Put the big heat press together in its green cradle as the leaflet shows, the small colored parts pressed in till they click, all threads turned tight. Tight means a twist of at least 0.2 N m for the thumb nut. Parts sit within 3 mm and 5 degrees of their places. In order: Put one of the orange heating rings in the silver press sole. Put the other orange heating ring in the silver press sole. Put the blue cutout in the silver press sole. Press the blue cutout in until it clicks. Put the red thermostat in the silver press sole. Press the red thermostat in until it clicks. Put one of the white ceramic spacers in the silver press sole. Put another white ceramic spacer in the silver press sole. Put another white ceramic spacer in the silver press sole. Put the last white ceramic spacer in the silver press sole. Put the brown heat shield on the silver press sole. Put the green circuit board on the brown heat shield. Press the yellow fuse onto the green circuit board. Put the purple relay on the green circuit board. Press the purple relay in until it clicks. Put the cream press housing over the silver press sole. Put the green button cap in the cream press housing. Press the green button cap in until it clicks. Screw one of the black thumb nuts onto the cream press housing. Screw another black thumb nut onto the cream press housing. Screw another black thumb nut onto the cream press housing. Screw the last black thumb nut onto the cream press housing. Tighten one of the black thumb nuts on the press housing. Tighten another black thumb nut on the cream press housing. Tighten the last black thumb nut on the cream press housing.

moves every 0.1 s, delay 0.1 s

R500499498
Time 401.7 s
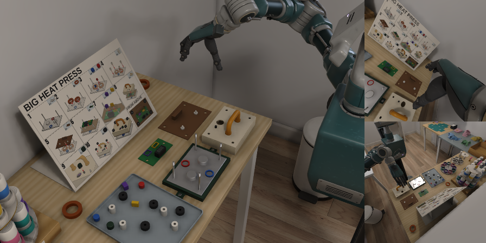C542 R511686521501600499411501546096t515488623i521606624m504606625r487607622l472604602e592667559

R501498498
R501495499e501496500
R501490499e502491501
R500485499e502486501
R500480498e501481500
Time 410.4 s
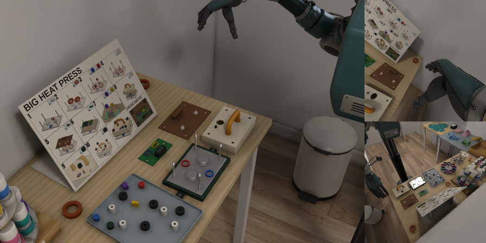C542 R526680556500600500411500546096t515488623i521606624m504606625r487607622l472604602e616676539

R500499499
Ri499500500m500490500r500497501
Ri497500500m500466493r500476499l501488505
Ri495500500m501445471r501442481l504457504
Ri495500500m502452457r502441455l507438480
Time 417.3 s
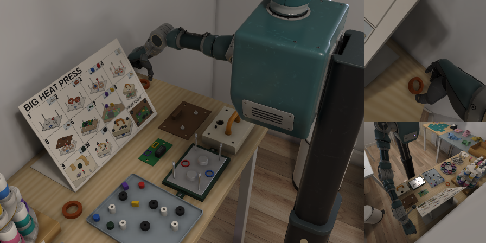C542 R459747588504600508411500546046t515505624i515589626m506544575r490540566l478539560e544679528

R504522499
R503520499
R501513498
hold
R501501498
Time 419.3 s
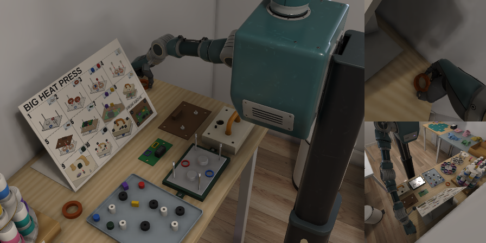C542 R460756588504600508411500546032t515514624i515578626m506544571r490540563l479539557e540679527

R500493499m500500497r500500497
R500484499m500500497r500500497l500500498
R501470498t501519497m500500497r500500497l500500498
R502458498
R502448497m500500497r500501498l500501498
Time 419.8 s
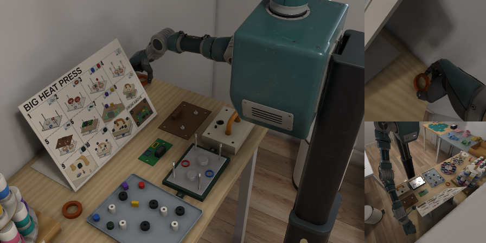C542 R459745589504600508411500546032t515514624i516578625m506544567r490539559l479539553e545679529

R501443498
R501441498
R500441498m500501498r499501499l500501499
R501442498
R501441499
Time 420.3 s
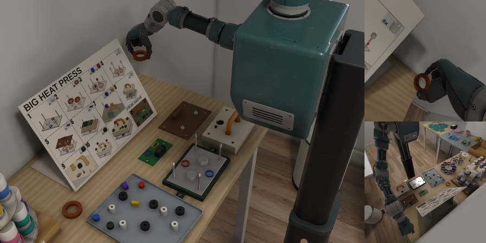C542 R459717588504600509411500546032t515514624i516578625m506545563r490541557l478541551e551675535

R501441498r500502499l500501499
R501442498
R501446498
R501452499
R501464498
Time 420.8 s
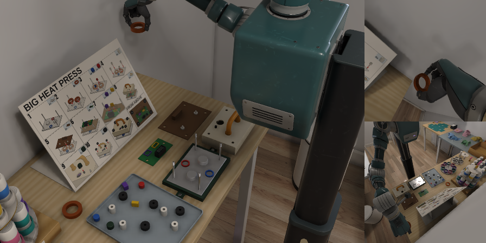C542 R460689589504600508411500546032t515514624i516578625m506545563r490543556l478542551e549667541

R501477498
R501489498
hold
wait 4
R500500498
hold
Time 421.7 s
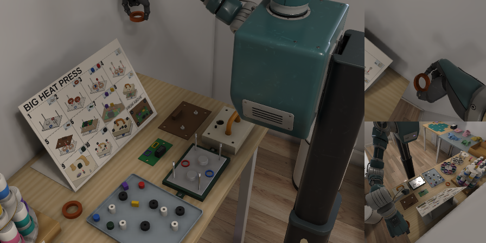C542 R460683588504600508411500546032t515514624i516578625m506545563r490543556l478542551e548665542

hold
hold
B498502500
B493509500
B485520500
Rt503519497i501483497 B477532500
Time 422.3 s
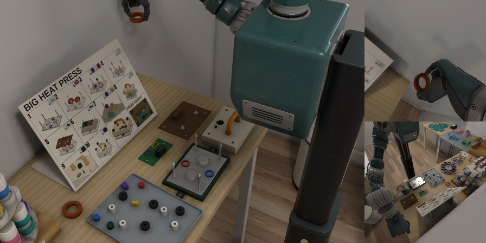C542 R460684588504600508411500546032t515514624i516578625m506545563r490543556l478542551e548665541

B470542500
B465549500
B461553500
B460554500
B460554500
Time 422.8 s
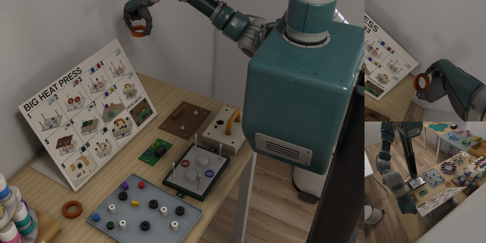C542 R464683557504600508411500546032t517514624i515578625m506545563r490543556l478542551e553665508

Rt500519497 B463551500
B466546500
B471539500
B478530500
B486520500
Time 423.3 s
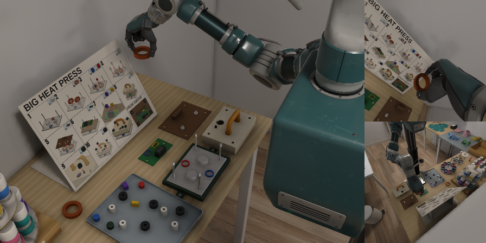C542 R468683528504600508411500546032t516514624i515578625m506545563r490543556l478542551e557665481

B494508500
hold
hold
hold
hold
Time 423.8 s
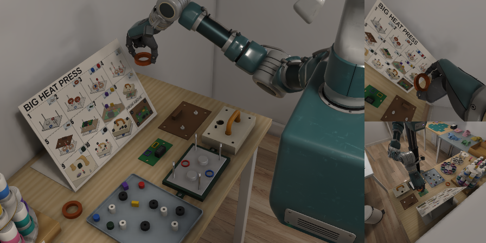C542 R469684526504600508411500546032t516514624i515578625m506545563r490543556l478542551e557665478

hold
hold
hold
hold
hold
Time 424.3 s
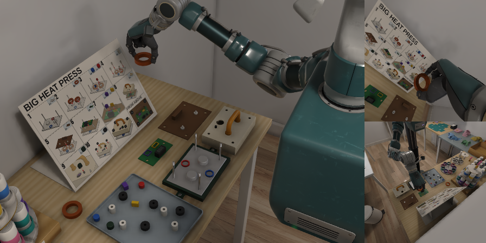C542 R469683524504600508411500546032t516514624i515578625m506545563r490543556l478542551e557665478

hold
R505502494500501500500
R510507489
R519515481500503500500
R526521475500505500500t500519497
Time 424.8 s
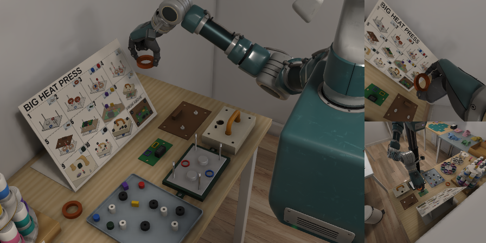C542 R473686521504600508412500547032t516514624i515578625m506545563r490543556l478542551e562668477

R533527468500506500500
R536529466500506500500
R537531464500506500500
R536531465500506500500
R536531465499506500500
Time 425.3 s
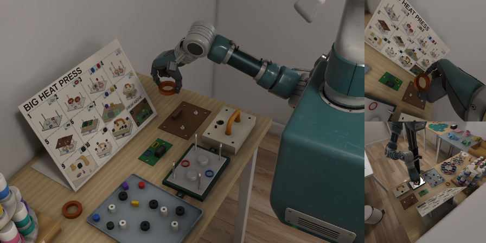C542 R491701505504600508418499557032t514514624i515578625m506545563r490543556l478542551e584678468

R535532465499506500500
R534535466500506499500
R532538468500506499500
R528542472500506500500
R524546477500505500500
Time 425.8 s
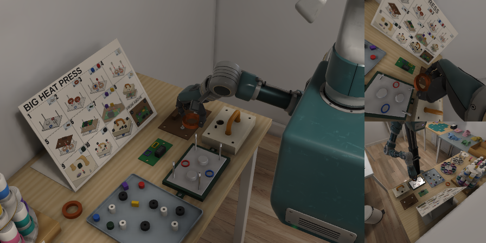C542 R508720489505600507424499565032t514514624i515578625m506545563r490543556l478542551e603685452

R518548483
R512546488
R506535493
R502522497
R500509499
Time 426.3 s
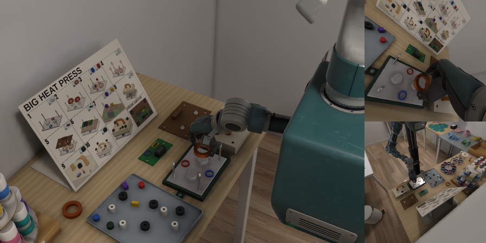C542 R513738484506600507426500567032t514514624i515578625m506545563r490543556l478542551e608688442

hold
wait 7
R500499500
hold
hold
hold
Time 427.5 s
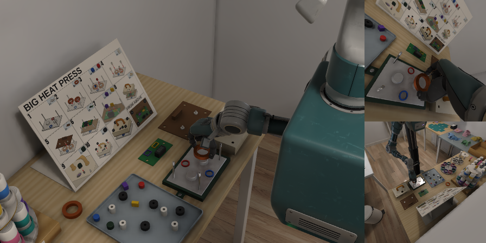C542 R513740484506600507426500567032t514514624i515578625m506545563r490543556l478542551e608688442

R500504500
R500510502
R501516503
R501517503
R501516502
R500513500
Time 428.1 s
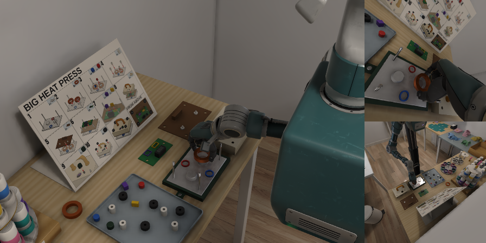C542 R514746486506600507426500567032t514514624i515578625m506545563r490543556l478542551e607689441

R500510499
R500507499
R500504499
hold
hold
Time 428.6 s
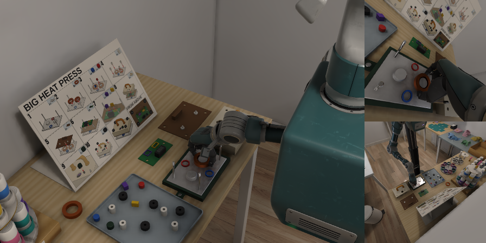C542 R514751486506600507426500567032t514514624i515578625m506545563r490543556l478542551e606690440

Rt501514498i501487498
R500498499t500505500i500496500
Rt500499500i500501500
Rt500499500i500501500
R501495499t500498500i500502500
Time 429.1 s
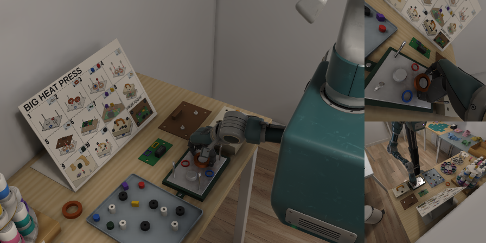C542 R513751486506600507426500567035t514513624i515580626m506545563r490543556l478542551e606690440

R501490499t500498500i500502500
R501487499t500495500i500505500m500500502r500499501l500499501
R500488499t500495500i500506500m500499506r500497503
R500492499t501496500r500498506l501498505
Rm500500506r500499504l501499504
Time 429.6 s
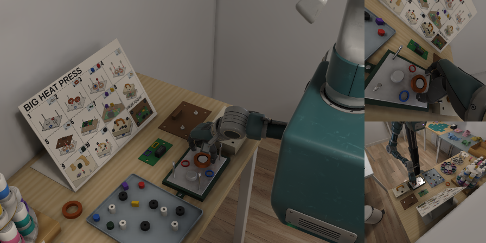C542 R514746486506600507426500567043t514507624i515586626m506544568r490540559l478540553e607689441

Rm500500506r500500503l501499506
Rr500500502
R500499498t500498500i500502500r500500502l500499504
R500494498m500500501r500500502l500500502
R498487496t500499500r500500502
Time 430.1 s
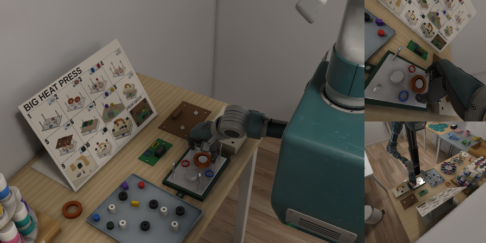C542 R514745486506600507426500567045t515506624i515588626m506544574r490540563l479539559e607689441

R490479491499499500500r500500502
R480474482499497500500r500500502
R469478473499494500500
R462486466499493501500
R458494464499493501500
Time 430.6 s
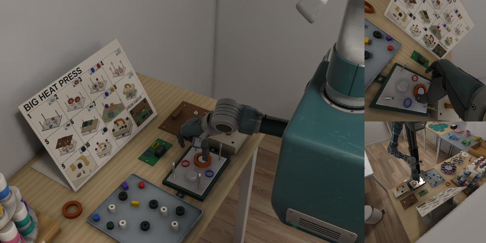C542 R502735476505600506421500562046t515505625i515589626m506544574r490540566l479539560e599692442

R457498463499494501500
R457501463499494500500
R457502463499494500500
R456503465499494501500
R455503466499494501500
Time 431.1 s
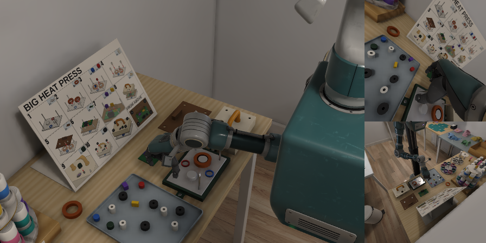C542 R480736458504600504415501553046t515505625i515589626m506544574r490540566l479539560e580698436

R454503468499494501500
R453502471499493501500
R451502474499493501500e457495504
R449502478499492501500e455487520
R447502484499492501500e453482524
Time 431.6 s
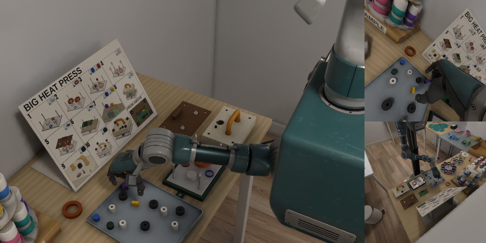C542 R454738443502600503409501542046t515505625i515589626m506544574r490540566l479539560e558696436

R447503490499492501500e451477522
R445503494498493502500e450477511
R446504499498494502500
R451508500499494501500
R458512500499494501500
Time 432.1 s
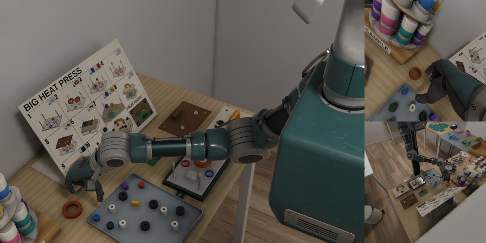C542 R427741441501600501405501530046t515505625i515589626m506544574r490540566l479539560e532685440

R473514500499496501500
R488513500
R498509499
hold
hold
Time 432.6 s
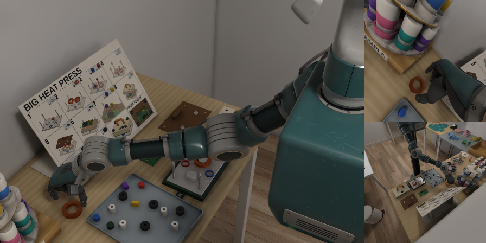C542 R419746441500600500404500527046t515505625i515589626m506544574r490540566l479539560e524681437

hold
hold
hold
R501499499
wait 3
R501504499
R501509500
R501516500
R500520499
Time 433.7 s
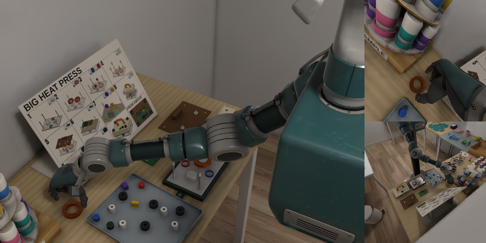C542 R420748442500600500404500527046t515505625i515589626m506544574r490540566l479539560e523681436

R500519499
R500513499
R501506499
hold
hold
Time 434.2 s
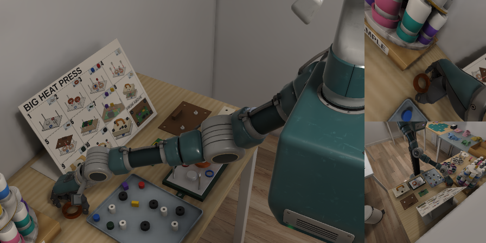C542 R420756442500600500404500527046t515505625i515589626m506544574r490540566l479539560e521680433

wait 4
R501499498t500505500i500495500
Rt500510500i500490500
Rt500511500i500489500
Rt500502500i500498500
Rt500507499i501493499m500500498r500500498l500500498
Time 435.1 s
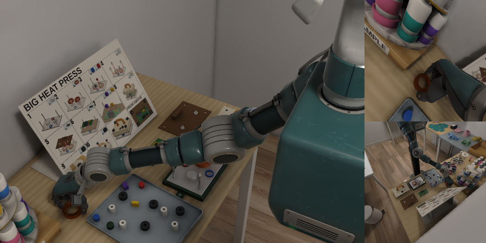C542 R420756441500600500404500527034t515513625i515580626m506544574r490540566l479539560e521680433

Rt501514498i502487498m500500497r500500497
Rt501516498i502484498m500500497r500500497l501500497
R501499498t501518497i501482497m500500497r500500497
Ri501482497m500500497r500500497l501501498
Rm500500497r500500497l501500498
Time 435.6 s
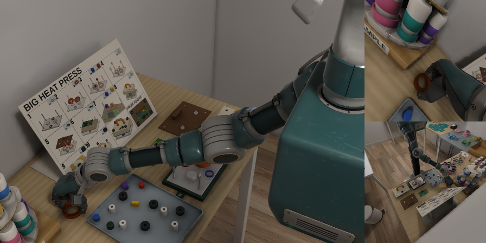C542 R420756441500600500404500527031t515515624i515578625m506544570r490540562l479539556e521680433

Rm500500497r500500497l500500498
R501498499
R502493499m500500497r500501497l500500498
R504486500
R512475503m500500497l500501498
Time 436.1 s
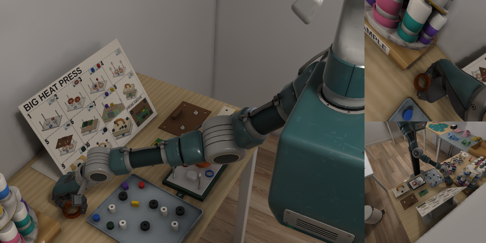C542 R420755441500600500404500527031t515515624i515578625m506544566r490540559l479540554e522680434

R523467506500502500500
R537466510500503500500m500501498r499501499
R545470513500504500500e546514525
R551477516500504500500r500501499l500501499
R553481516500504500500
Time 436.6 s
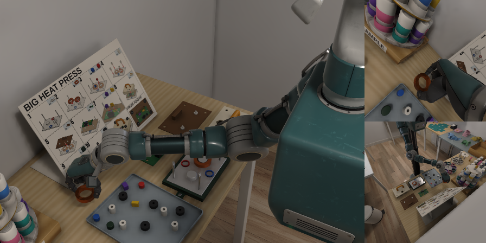C542 R436739447499600500405499531032t515515624i515578625m506545563r490541557l478541552e544688446

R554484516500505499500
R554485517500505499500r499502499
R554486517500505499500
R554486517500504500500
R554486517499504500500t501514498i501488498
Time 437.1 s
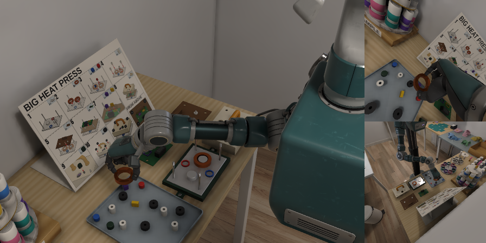C542 R460732455500600500408499538021t515522623i515570624m506545562r490543556l478542551e565690452

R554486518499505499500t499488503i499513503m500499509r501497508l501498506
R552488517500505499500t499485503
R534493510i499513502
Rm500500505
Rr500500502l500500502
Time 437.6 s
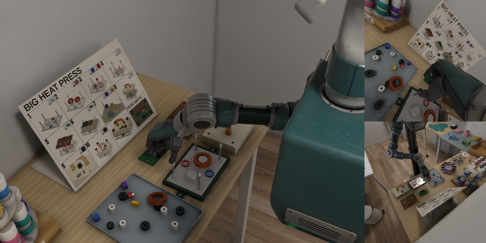C542 R486725464499600500411499545027t515518625i515576626m506544571r491540563l479540557e589685459

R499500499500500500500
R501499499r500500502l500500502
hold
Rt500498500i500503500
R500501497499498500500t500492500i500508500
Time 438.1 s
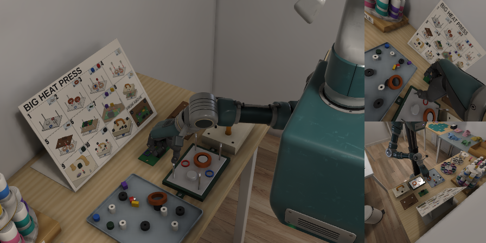C542 R485725464499600500411500545028t515517625i515576626m506544574r491540566l479540559e589685459

R499503495498496500500t500488500i500512500
R497506492496493501500
R496509489494490501500l500499500
R495512486492486501500
R495513485491485501500
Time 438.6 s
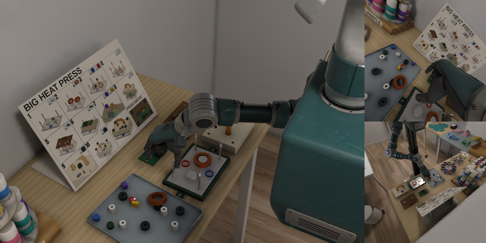C542 R484728461499600494407501537046t515505625i515589626m506544574r491540566l478539559e590684460

R494513486491485501500
R495513487491484501500
R496512489491484502500
R496511490491485502500
R497511492491485501500
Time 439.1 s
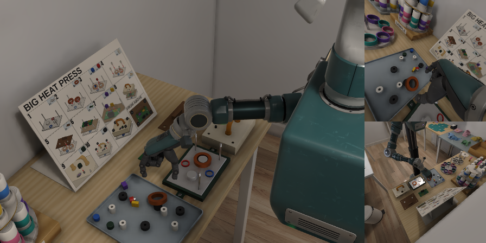C542 R481735453501597477400503507047t515505625i515589626m506544574r491540566l478539559e586680466

R497510493491485501500
R497510494492487501500
R497510493493489501500
R498511494
R500511495
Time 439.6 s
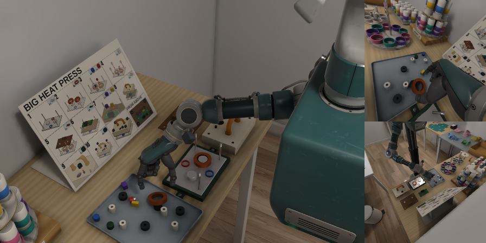C542 R480741450506593464401501484047t515505625i515589626m506544574r491540566l478539559e579680467

R501507497
hold
R500500499
hold
hold
hold
